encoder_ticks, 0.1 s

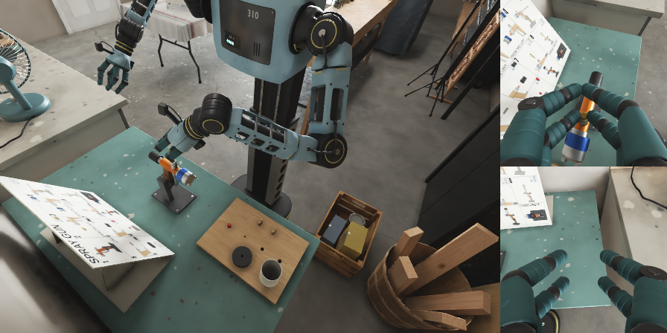R joints 61 120 -96 133 44 -16 133, 380 -440 1070, 71 3 -71, 3 -100 -1, 36, tips 19 -26 131, 19 26 131, -19 26 131, -19 -26 131. L joints 24 28 -34 119 -124 74 -108, 454 8 1094, 27 -67 -69, -93 -38 0, 0, tips 19 4 131, 19 -9 130, -19 -11 131, -19 12 131. Torso joints 852. Base. Camera 677 471 1559, -53 -40 -75, -64 77 4
2744,3414,960,3562,2552,1863,3567,36,19,-26,131,19,26,131,-19,26,131,-19,-26,131,2321,2367,1663,3398,635,2892,819,0,19,4,131,19,-9,130,-19,-11,131,-19,12,131,852,0,0,2048

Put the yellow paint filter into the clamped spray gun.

2744,3414,960,3562,2552,1863,3567,36,19,-26,131,19,26,130,-19,26,131,-19,-26,131,2317,2367,1659,3394,632,2886,814,0,19,2,130,19,-5,129,-19,-4,129,-19,6,129,852,0,0,2048
